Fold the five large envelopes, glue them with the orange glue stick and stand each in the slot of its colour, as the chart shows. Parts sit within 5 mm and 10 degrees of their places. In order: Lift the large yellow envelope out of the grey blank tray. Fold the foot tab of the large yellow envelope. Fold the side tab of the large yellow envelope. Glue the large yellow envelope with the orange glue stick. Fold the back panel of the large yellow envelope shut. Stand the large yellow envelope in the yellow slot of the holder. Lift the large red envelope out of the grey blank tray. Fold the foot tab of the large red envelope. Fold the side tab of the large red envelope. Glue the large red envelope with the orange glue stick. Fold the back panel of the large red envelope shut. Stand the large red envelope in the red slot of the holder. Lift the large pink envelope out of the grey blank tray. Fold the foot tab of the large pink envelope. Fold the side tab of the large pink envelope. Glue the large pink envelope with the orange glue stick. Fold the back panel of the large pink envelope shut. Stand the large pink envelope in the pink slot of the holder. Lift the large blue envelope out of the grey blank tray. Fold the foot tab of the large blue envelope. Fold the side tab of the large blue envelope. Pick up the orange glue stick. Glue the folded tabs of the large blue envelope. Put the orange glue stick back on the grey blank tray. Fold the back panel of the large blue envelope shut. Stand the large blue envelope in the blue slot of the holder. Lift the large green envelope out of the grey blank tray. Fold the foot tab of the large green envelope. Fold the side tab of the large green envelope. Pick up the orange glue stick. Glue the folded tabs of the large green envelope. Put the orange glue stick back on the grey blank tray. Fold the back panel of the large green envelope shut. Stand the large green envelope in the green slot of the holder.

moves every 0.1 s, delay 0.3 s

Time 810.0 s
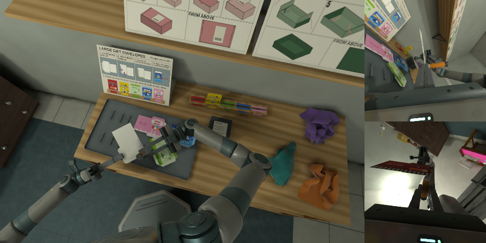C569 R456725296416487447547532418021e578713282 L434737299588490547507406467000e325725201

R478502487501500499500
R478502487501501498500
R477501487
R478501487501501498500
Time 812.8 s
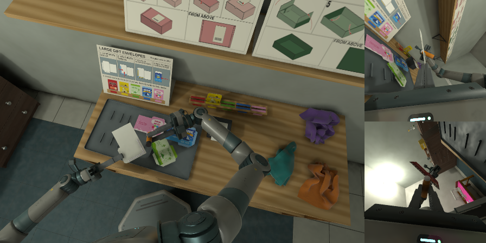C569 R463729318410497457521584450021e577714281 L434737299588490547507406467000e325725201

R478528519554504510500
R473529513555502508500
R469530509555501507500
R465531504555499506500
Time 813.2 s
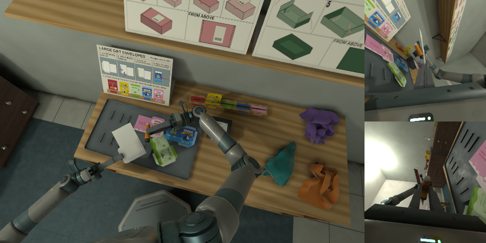C569 R459738327406507466505600507021e570721280 L434737299588490547507406467000e325725201

R461532500555497505500
R456532495555494503500
R452533490555492502500
R450533486553491501500
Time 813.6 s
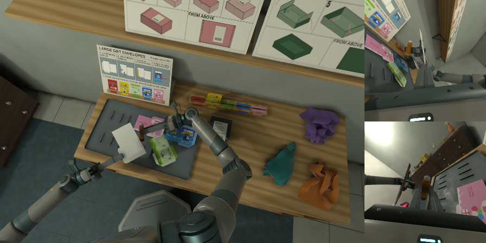C569 R448749330405517474497577564021e562727278 L434737299588490547507406467000e325725201

R451534483548490500500
R462535486536492499500
R476535490523495499500
R489530495
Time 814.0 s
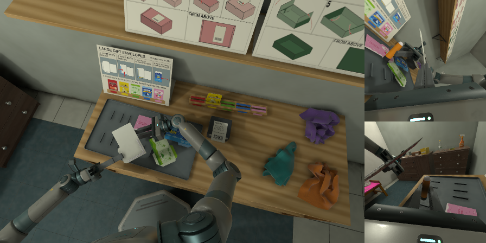C569 R433760327406529480488526596021e553734276 L434737299588490547507406467000e325725201

R496522497505499500500
R499513498
R501506499500500500533
hold
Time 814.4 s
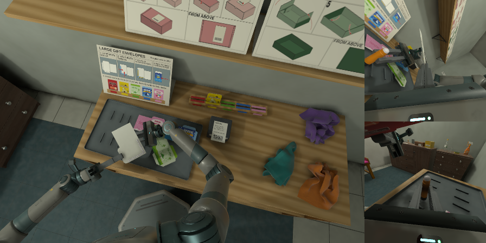C569 R424771324408534483482501598021e545738274 L434737299588490547507406467000e325725201

hold
hold
hold
hold
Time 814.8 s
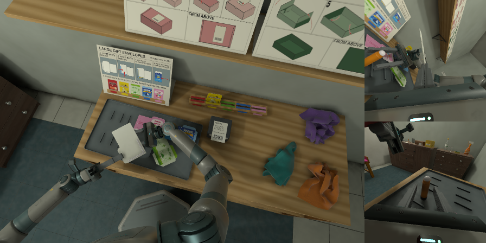C569 R424773324408534483482500598054e544739273 L434737299588490547507406467000e325725201

hold
hold
R501499500
hold
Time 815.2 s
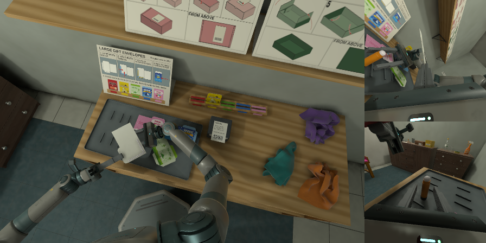C569 R424773324408534483482501598054e544739273 L434737299588490547507406467000e325725201

hold
hold
hold
hold
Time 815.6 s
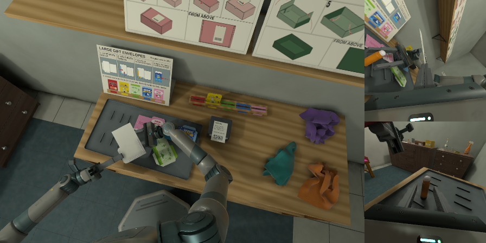C569 R425773324408535483482501598054e544739273 L434737299588490547507406467000e325725201

R514489502
R528479504e521492500
R539471507e530488501
R541468506497500500500
R535469507486501500500
R527470507473501500500
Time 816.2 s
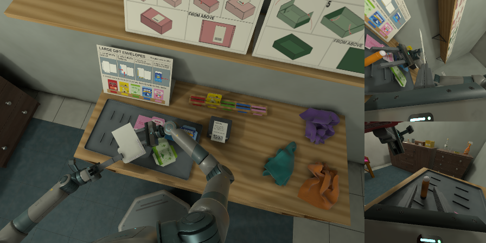C569 R428771325408535483482500598054e547738273 L434737299588490547507406467000e325725201

R521470508463501499500
R517470508459501498500
R517471507457500496500
R517471507457500495500
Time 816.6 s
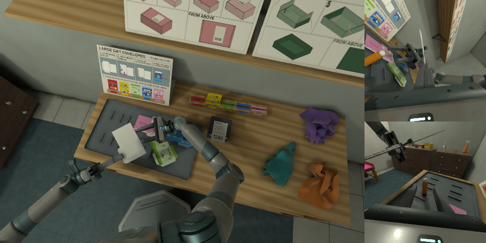C569 R440761328408533480483513598054e556733275 L434737299588490547507406467000e325725201

R517470507457499494500
R516471507457498492500
R514472506459496491500
R508474503463496491500
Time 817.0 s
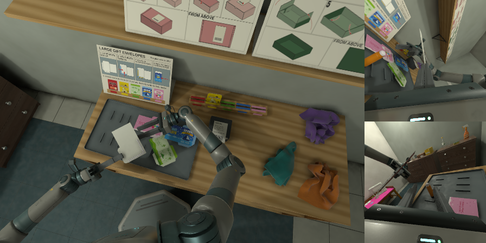C569 R445752330408523467486557581054e556728283 L434737299588490547507406467000e325725201

R489483493474497494500
R469492482485498496500
R453499472
R448498469
